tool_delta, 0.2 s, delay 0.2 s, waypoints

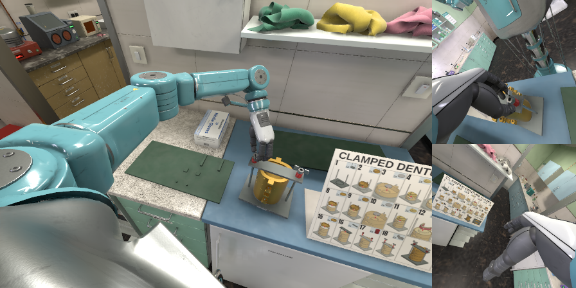R 505 90 -208, 0 100 0, 64 0 77, 96, tips 15 -12 123, 21 106 124, 4 106 125. L 132 437 410, 1 100 0, -35 1 94, 24, tips 16 -27 125, 24 -66 126, 6 -65 125. Base. Head 40 44. Camera 638, 0 70 72, 100 0 0

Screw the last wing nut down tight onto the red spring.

R500501500500500501500t500500500 L501499500499501531485t495498499i499503499m500500500 B500500500
